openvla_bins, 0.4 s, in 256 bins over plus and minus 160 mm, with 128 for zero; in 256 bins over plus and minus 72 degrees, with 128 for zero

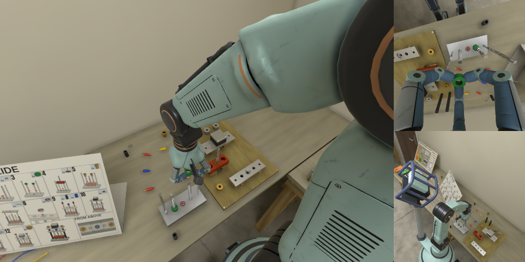R -27 129 575, 1 67 75, -99 -12 12, 19, tips 0 -18 132, 15 8 131, -15 8 132. Base. Camera 697, 0 -67 -74

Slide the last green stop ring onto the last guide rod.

128 149 142 128 125 125 7 128 128 128 129 128 129 128 128 128 128 128 128
